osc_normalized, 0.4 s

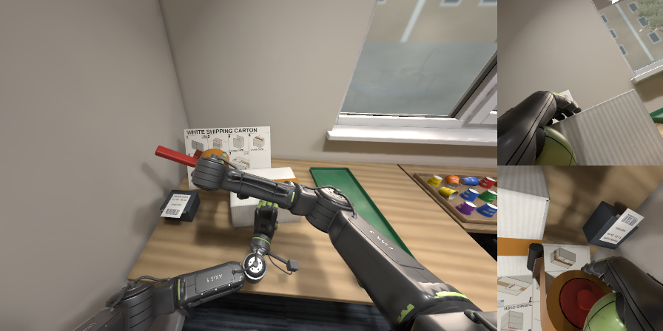R 578 70 251, 97 -18 -15, -2 57 -82, 96, tips 14 -10 123, 23 110 123, 5 107 125, -12 104 123, -28 101 104. L 489 -144 98, 74 -44 -51, -53 7 -84, 90, tips 15 4 124, 21 -99 125, 4 -102 125, -12 -102 121, -28 -99 105. Base. Head -5 38. Camera 106 -7 616, 79 -6 -61, -8 -100 0

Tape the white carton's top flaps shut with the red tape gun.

[0.052, 0.144, -0.078, -0.013, 0.006, -0.004, -0.84, -0.008, 0.001, -0.004, -0.004, 0.013, 0.001, 0.000, 0.000, 0.000, 0.002, 0.013, -0.001, 0.000, 0.000, 0.000, 0.001, 0.011, -0.006, 0.000, 0.000, 0.000, -0.57, 0.000, 0.000, 0.000, 0.000, 0.000, 0.000, 0.001, 0.018, 0.000, -0.001, 0.021, 0.003, 0.000, 0.000, 0.000, 0.000, 0.000, 0.000, 0.000, 0.000]
